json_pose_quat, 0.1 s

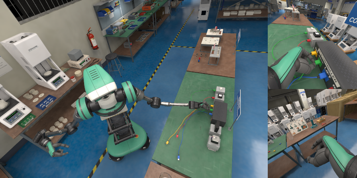R 358 -382 285, 8 79 -61, 100 -9 1, 18, tips 15 24 124, 15 70 125, 6 43 74, -10 40 66, -21 39 60. L 378 858 41, 51 49 -71, 69 -72 0, 0, tips 15 -43 122, 16 -57 125, 7 -44 68, -10 -41 61, -22 -40 55. Base. Camera 945 101 1170, -72 13 -68, 33 93 -18
{"right": {"position": [0.358, -0.382, 0.285], "rotation": [0.296, -0.659, -0.607, -0.332], "gripper": 0.018, "thumb": [0.015, 0.024, 0.124], "index": [0.015, 0.070, 0.125], "middle": [0.006, 0.043, 0.074], "ring": [-0.010, 0.040, 0.066], "little": [-0.021, 0.039, 0.060]}, "left": {"position": [0.378, 0.858, 0.041], "rotation": [0.143, -0.858, -0.343, -0.354], "gripper": 0.000, "thumb": [0.015, -0.043, 0.122], "index": [0.016, -0.057, 0.125], "middle": [0.007, -0.044, 0.068], "ring": [-0.010, -0.041, 0.061], "little": [-0.022, -0.040, 0.055]}, "base": [0.000, 0.000, 0.000]}

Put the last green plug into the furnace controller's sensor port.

{"right": {"position": [0.360, -0.381, 0.285], "rotation": [0.296, -0.660, -0.606, -0.330]}, "left": {"position": [0.381, 0.859, 0.039], "rotation": [0.141, -0.859, -0.337, -0.359], "thumb": [0.017, -0.050, 0.119], "index": [0.019, -0.043, 0.120], "middle": [0.007, -0.044, 0.066], "ring": [-0.010, -0.042, 0.059], "little": [-0.021, -0.041, 0.054]}, "base": [0.000, 0.000, -0.001]}
